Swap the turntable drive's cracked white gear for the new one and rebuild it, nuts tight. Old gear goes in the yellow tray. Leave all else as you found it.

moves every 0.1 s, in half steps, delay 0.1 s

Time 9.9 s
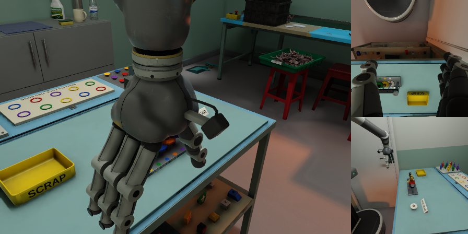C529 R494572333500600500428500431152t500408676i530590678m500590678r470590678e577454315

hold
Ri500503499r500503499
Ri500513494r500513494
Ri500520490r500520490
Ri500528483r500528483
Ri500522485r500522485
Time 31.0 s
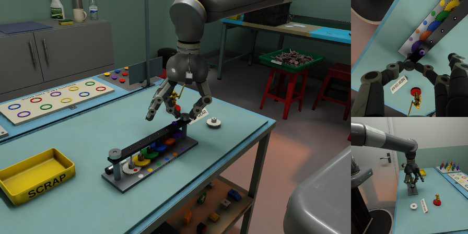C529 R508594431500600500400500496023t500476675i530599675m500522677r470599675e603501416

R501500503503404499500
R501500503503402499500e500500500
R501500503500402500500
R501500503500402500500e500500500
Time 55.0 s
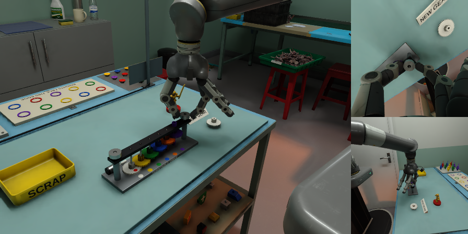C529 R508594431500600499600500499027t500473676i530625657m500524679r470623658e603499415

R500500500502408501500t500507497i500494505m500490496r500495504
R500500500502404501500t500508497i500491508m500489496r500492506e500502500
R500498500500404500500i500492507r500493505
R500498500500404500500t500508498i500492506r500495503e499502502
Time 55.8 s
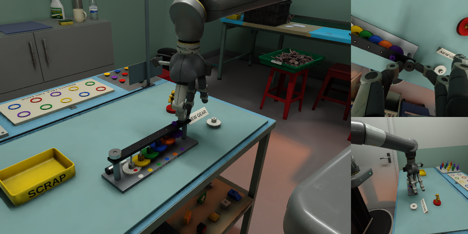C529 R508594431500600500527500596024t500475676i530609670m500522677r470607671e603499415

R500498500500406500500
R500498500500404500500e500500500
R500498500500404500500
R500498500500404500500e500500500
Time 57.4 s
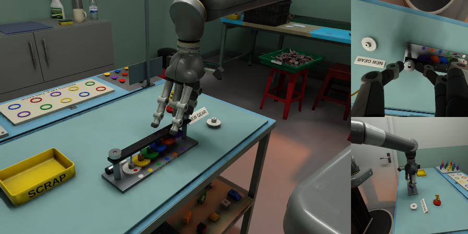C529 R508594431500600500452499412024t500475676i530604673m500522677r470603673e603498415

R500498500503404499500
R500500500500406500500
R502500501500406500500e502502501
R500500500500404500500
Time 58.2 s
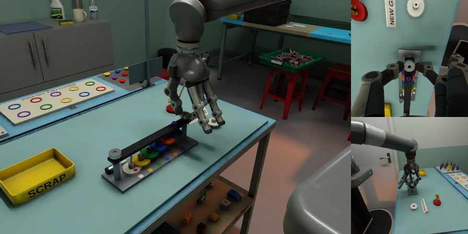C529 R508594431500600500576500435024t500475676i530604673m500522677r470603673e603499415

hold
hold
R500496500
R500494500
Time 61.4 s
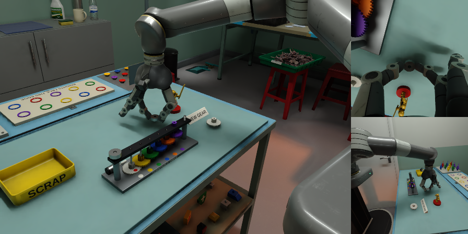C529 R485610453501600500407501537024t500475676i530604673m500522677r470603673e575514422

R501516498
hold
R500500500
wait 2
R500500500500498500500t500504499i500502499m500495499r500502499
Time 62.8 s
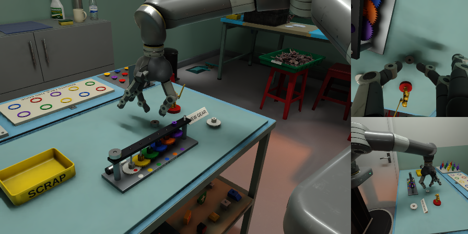C529 R484599450500600501410499543035t500470676i530610669m500528678r470609670e576509420

R475460411500564500500i500507494r500508493
R475478404500570500500i500509493r500506494e492480490
R474492406498570499500i500507494r500504496
R474500409497570501500r500503497
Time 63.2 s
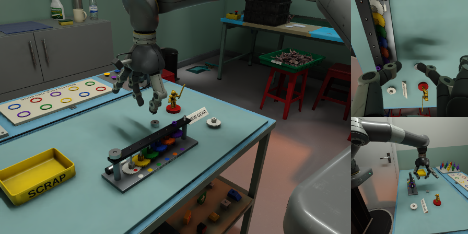C529 R479589432500600501438499579037t500469676i530620661m500529678r470619662e575501417

R474500406499570502500r500503497
R477498405500570500500i500503498e476496492
R474500406498568499500r500503497
R473502408497568501500i500502498r500504497
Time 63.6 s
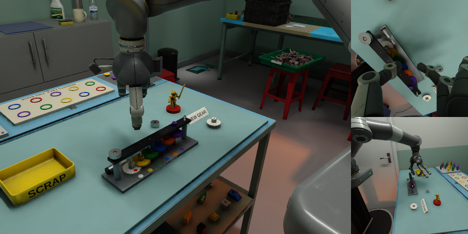C529 R474589412500600501487499599037t500469676i530623659m500529678r470617663e570498415

R474500409499568502500e466496491
R478498411499568502500e463500491
R479500423498558499500r500505496e466500491
R487500449498538499500r500505496e476500492
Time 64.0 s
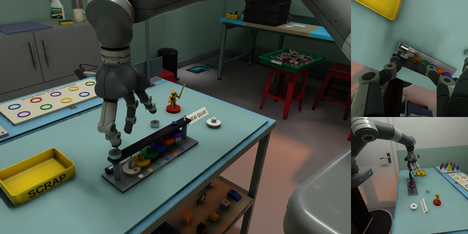C529 R468589391500600500538500592037t500469676i530625657m500529678r470620662e562498412

R494500475499518502500r500504496
R498498492499506502500
Rr500503497
Rr500503497
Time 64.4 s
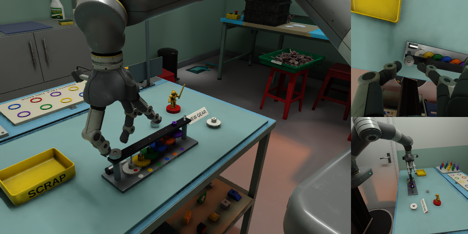C529 R466589384500600500555500584037t500469676i530625657m500529678r470622660e559497411

hold
R501500503500504500500
R499502502500514500500
R500502500500528500500r500503497
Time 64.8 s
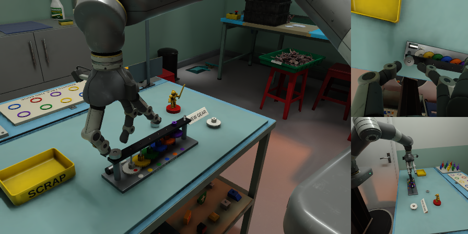C529 R466589384500600500556500583037t500469676i530625657m500529678r470621661e559498411

R500504500500546500500e499504502
R500508500500558500500
R499512502500562500500r500503497
R499512502500556500500e496508502
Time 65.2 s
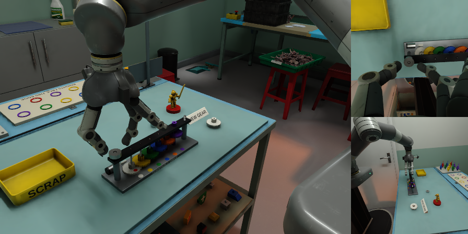C529 R466590384500600500579500561037t500469676i530625657m500529678r470620661e559498411

R498512499500540500500r500503497e497512505
R500512500500524500500r500503497
R500510500500510500500r500506494
R500508500
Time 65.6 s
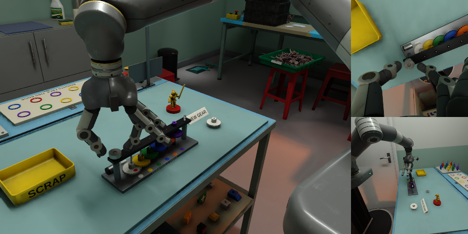C529 R466593385500600500594500533037t500469676i530625657m500529678r470618663e558500412

R500506500
R500504500
hold
Rt500505500m500495500
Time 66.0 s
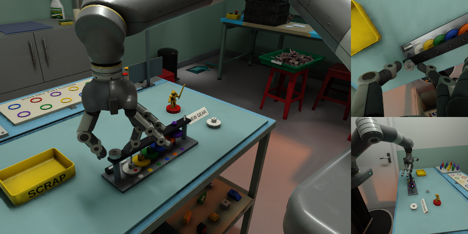C529 R466594384500600500595500532037t500469676i530625657m500529678r470619662e558500412

R500500500500498500500
R500500500500496500500t500505500m500495500
Rt500505500m500495500
Rt500502499i500499501m500497499
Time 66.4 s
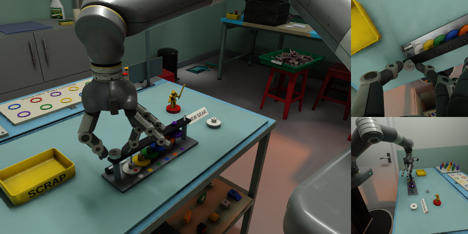C529 R466594384500600500594500533029t500473676i530625657m500525678r470619662e558500412

Rt500506498i500496504m500492497r500504497
Rt500509497i500493506m500486495r500499500
R502500501500488500500t500511496i500493506m500483494r500495504
R500500500500450500500i500492506r500492506
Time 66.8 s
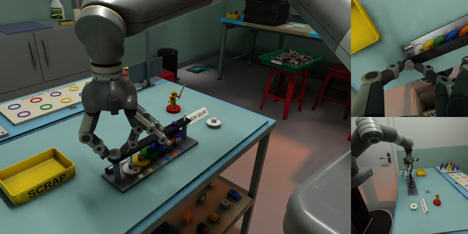C529 R466594384500600500594500535023t500475675i530620661m500522677r470619662e558500412

R500498500500418500500t500511497i500492506r500492506e499502502
R500498500500404500500i500492506r500492505
R500500500500402500500i500492505r500492505e500500500
R500500500502402501500i500492505r500492505
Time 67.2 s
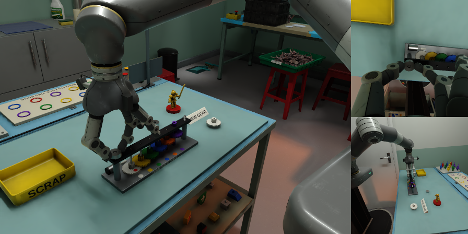C529 R466594384500600500556500583022t500476675i530611668m500521677r470609669e558500412

R500500500500402500500i500493504r500492505e500500500
R502500501500404500500i500493504
R502500501500404500500e500502500
R502500501500402500500t500511496i500495503
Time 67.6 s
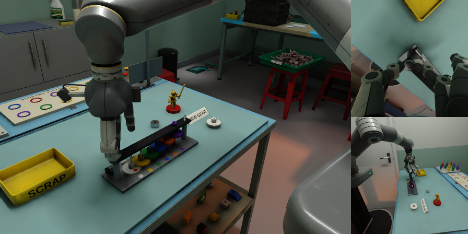C529 R466594384500600500486500599022t500476676i530602673m500521677r470601674e557500412

R502500501500402500500e500500500
R502500501502404501500
R502500501502404501500e502500501
R502500501501402498500
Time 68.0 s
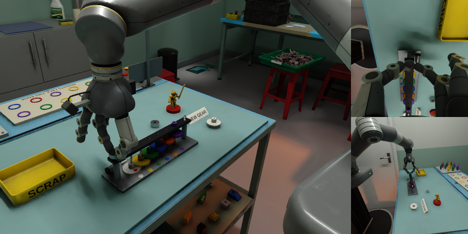C529 R466594384499600500422500563022t500476675i530599675m500521677r470600675e558500412

R501500503501402498500e499502502
R501500503500404500500
R502500504500404500500e502502501
R501500503500402500500
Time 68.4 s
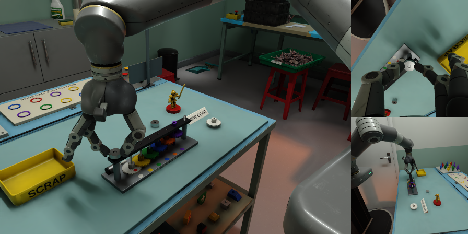C529 R466594384500600500400500494022t500476675i530599675m500521677r470600675e557500412

R501500503500402500500e502500501
R501500503502404501500
R501502503502404501500e502500501
R501500503500402500500
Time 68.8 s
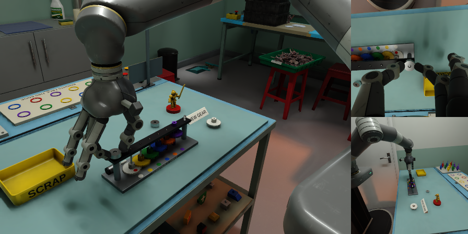C529 R466594384500600500431500428022t500477675i530599675m500522677r470600675e557499412

R501500503500402500500e500502500
R501502503500404500500
R501500503500404500500e500502500
R499500502500402500500
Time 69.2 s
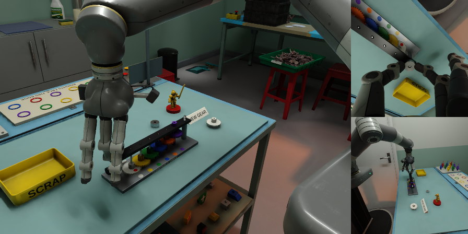C529 R466594384500600500498500400022t500477675i530599675m500522678r470600675e558500412

R499502502502402501500e500500500
R499502502502402501500
R499500502500402500500e499502502
R499500502500406500500t500505498m500490497
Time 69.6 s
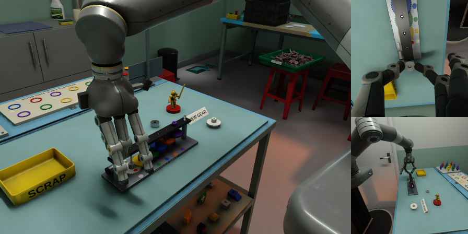C529 R466594384500600500567500425022t500477675i530599675m500522677r470600675e558499412

R499502502500410500500t500501500m500499500e500502500
R500502500500446500500t500499500m500501500
R500502500500520500500t500497500m500502500
R501500498500576500500t500496500m500503500e500498500
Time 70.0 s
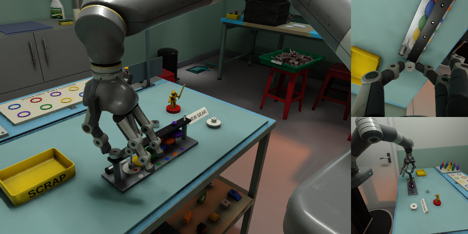C529 R466594385500600500593500464025t500476675i530598675m500524678r470600675e558500412

R501500498500594500500
R501500498500596500500t500498500e501502503
R500500500500596500500i500503498r500503498
R500500500500596500500t500498500i500514491m500501500r500513492e500502500
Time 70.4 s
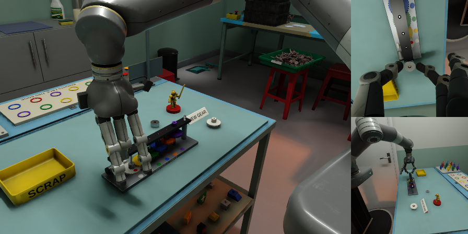C529 R466594384500600500548500412031t500472675i530599675m500527678r470600675e558499412

R500498500500596500500i500520487r500515491
R500498500500596500500i500519487m500501500r500514490e500502500
R500500500500594500500i500513490r500510493
R500500500498594499500t500499501i500507494e499502502
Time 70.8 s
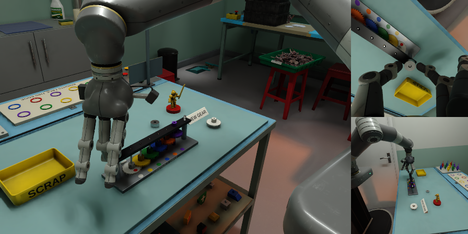C529 R466594384500600500477500403033t500471675i530619662m500527678r470614666e558499412

R500500500498596499500i500504496r500507495
R500500500500596500500r500505496e501504503
R500500500500594500500i500502499r500506495
R500500500500594500500
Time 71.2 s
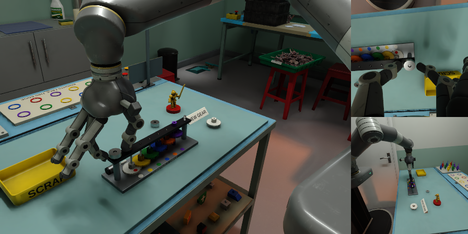C529 R466594384500600500418500443034t500470676i530624658m500528678r470621660e557500412

R500500500500596500500e502500501
R500500500500596500500
R502500501500594500500e503504502
R500498500500594500500
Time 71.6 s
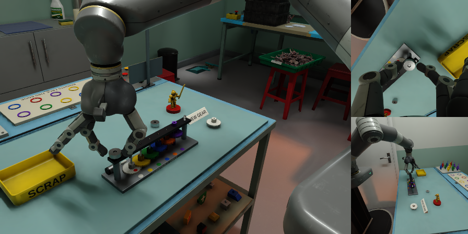C529 R466594385500600500401500513035t500470676i530625657m500528678r470623658e557499412

R500500500500596500500e503502502
R500500500500596500500
R501500498500594500500e502502504
R500500500500594500500
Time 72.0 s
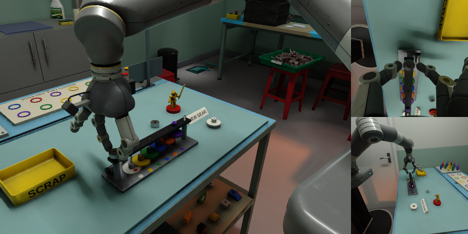C529 R466594385500600500435500576035t500470676i530625657m500528678r470623658e557500412

R502500501500594500500e503502502
R502500501500596500500
R500500500500596500500e503502502
R500500500500594500500
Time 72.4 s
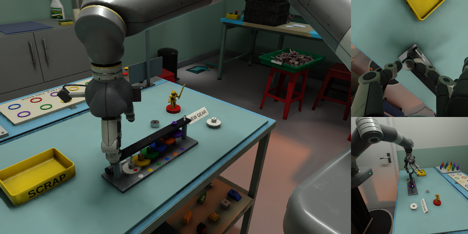C529 R466594385500600500502500600035t500470676i530625657m500528678r470623658e557500412

R500500500500594500500e502502501
R501500498502594501500t500502500m500499500
R501500498500596500500t500506500m500495500e502502501
R500500500500596500500
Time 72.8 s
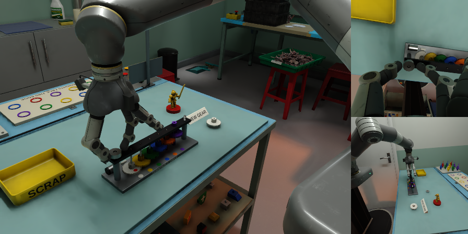C529 R466594384500600500568500574033t500471676i530625657m500527678r470623658e558500412

R499500502500570500500t500506500m500495500
R500500500500496500500t500502499m500498499e501502503
R502500501500432500500t500505498i500496503m500493498r500499501e502504504
R502500501500406500500t500509496i500493506m500486495r500495504
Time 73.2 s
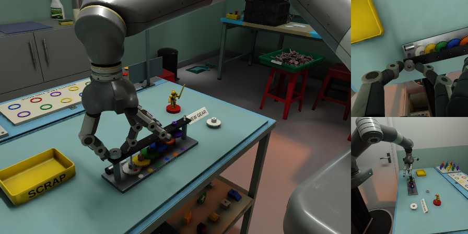C529 R466594384500600500583500556025t500474676i530625657m500523678r470623658e558500412

R500498500500402500500t500512496i500493506m500484494r500491507e500500500
R500498500500402500500t500513495i500492506m500484494r500491507
R502500501500402500500t500513496i500492506r500492506e502500501
R502498501500402500500i500492506r500492505
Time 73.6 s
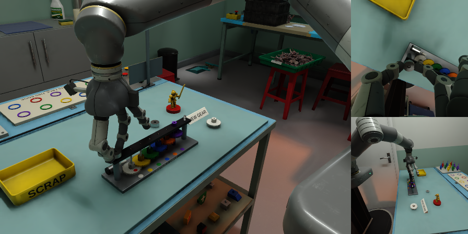C529 R466594384500600500523500597023t500475676i530616664m500521677r470614665e557500412

R502498501500402500500i500492505r500492505e502500501
R502498501500404500500t500512496i500492505r500492505
R502498501500404500500i500492505r500492505e502502501
R502500501500402500500i500492505r500493504
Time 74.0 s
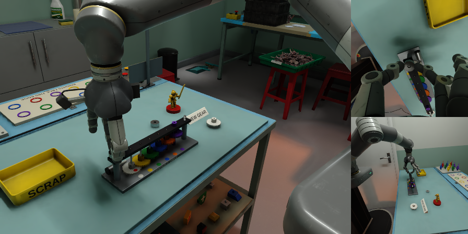C529 R466594384500600500451500587023t500475676i530606671m500521677r470605672e557500412

R501500503500402500500
R501498503502404501500e500500500
R501498503500404500500
R501500503500402500500r500498501e502500501
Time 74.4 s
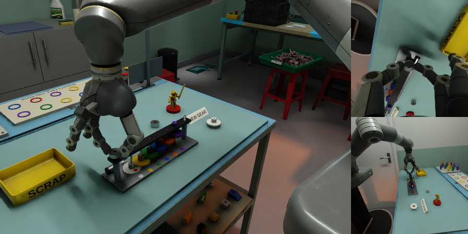C529 R466594384500600500405500531023t500475676i530599675m500521677r470600675e557500412

R501500503500402500500
R501498503500404500500e502500501
R501500503502404501500
R501500503502404501500e502500501
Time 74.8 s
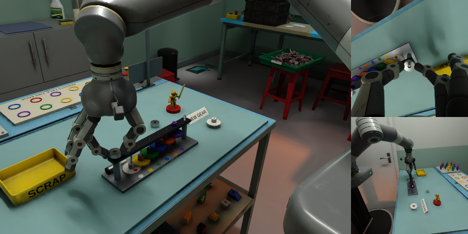C529 R466594384500600500409500458023t500476676i530599675m500521677r470598675e557500412

R501498503500402500500
R499500502500402500500e500502500
R499500502502404501500
R499500502500404500500e500500500
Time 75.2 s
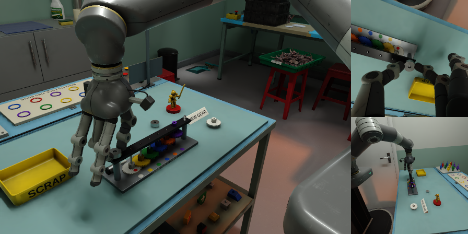C529 R466594384500600500462500408023t500476676i530599675m500522677r470598675e558500412

R499500502500402500500
R499500502500402500500e500500500
R499500502502402501500
R499500502502404501500e500502500
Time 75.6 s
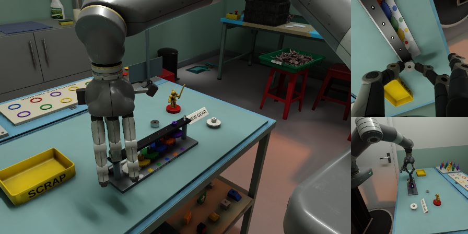C529 R466594384500600499535499406023t500476676i530599675m500522677r470598675e558500412

R500500500502404501500
R500500500500404500500t500506498m500490497e500500500
R500500500500408500500t500501500m500499500
R500500500500428500500t500499500m500501500e499502502
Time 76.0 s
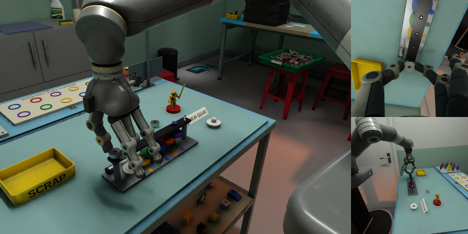C529 R466594384500600500589500454023t500476676i530599675m500522678r470598675e558499412

R500500500500464500500t500497500m500502500
Rt500497500m500503500
Rt500497500m500503500
hold
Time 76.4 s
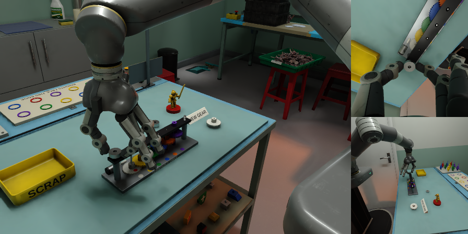C529 R466594384500600500597500476029t500473676i530599675m500525678r470598675e558500412

R502500501500518500500t500498500i500511493r500512493
R502500501500556500500i500518488m500501500r500516490
R501500498500586500500i500519487m500501500r500516490e500500500
R499500497500594500500t500499500i500515489r500515489
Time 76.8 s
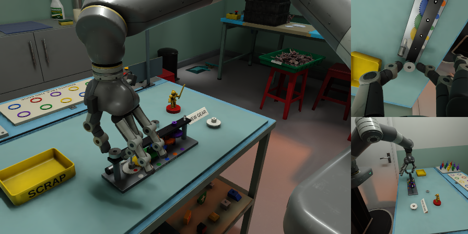C529 R466594384500600500587500450033t500471676i530611667m500527678r470610669e558499412

R500500500500594500500i500509493r500512491e500502500
R500498500500596500500i500505495r500508493
R500498500500596500500i500503497r500504496e499502502
R500500500500596500500r500502498
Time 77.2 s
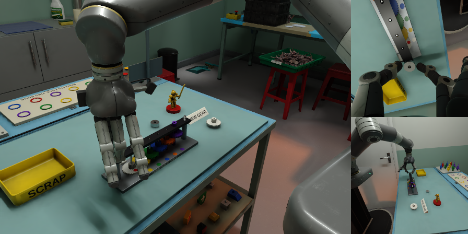C529 R466594384500600500531500405034t500470676i530623658m500528678r470623659e558499412

R500502500500596500500e499504502
R500500500500594500500
R500498500500594500500e500502500
R500498500500596500500
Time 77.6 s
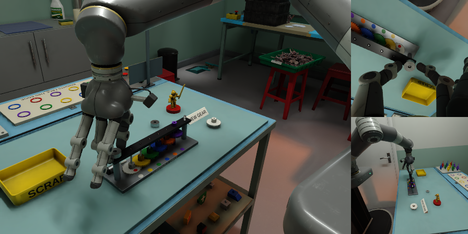C529 R466594384500600500460500408034t500470676i530624657m500528678r470625657e557500412

R500500500498596499500e502502501
R502500501498594499500
R502500501500594500500e502504504
R500500500500594500500
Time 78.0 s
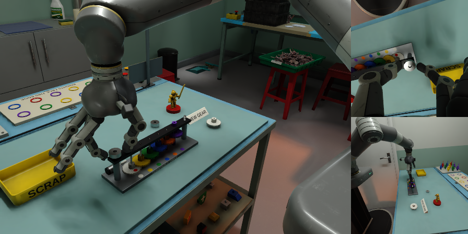C529 R466594384500600500409500459034t500470676i530624657m500528678r470625657e557499412

R500500500500596500500
R499500502500596500500e502500501
R500500500500594500500
R500500500500594500500e503504502
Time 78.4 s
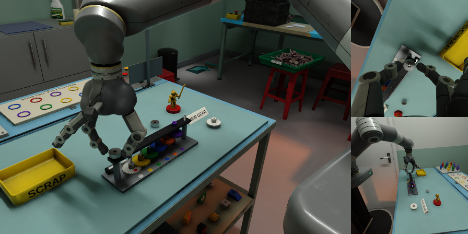C529 R466594384500600500405500530034t500470676i530624657m500528678r470625657e557500412

R500500500500594500500
R500500500500596500500e503502502
R500500500500596500500
R501500498500594500500e503500502
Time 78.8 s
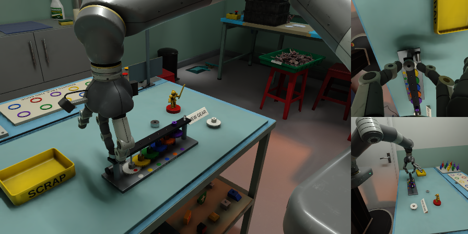C529 R466594385500600500449500586034t500470676i530624657m500528678r470624657e557500412

R501500498500594500500
R502500501500594500500e503502502
R502500501500594500500
R500500500500596500500e502502501
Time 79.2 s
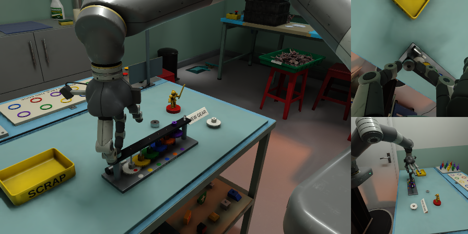C529 R466594385500600500519500598034t500470676i530624657m500528678r470624657e558500412

R500500500500596500500t500501500m500499500
R500500500500594500500t500505500m500495500e501502503
R500498500500594500500
R500500500500572500500t500505500m500495500
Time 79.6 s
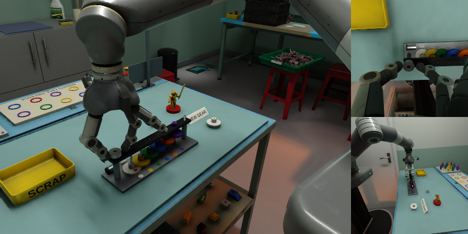C529 R466594384500600499580500560030t500472676i530624657m500525678r470624657e558500412

R500500500500498500500t500502499m500499499e500502500
R500500500500430500500t500504498i500497503m500495498r500497503e501506503
R502500501500406500500t500506498i500493505m500491497r500493506
R502500501502402501500t500507498i500493506m500490497r500493506e500500500
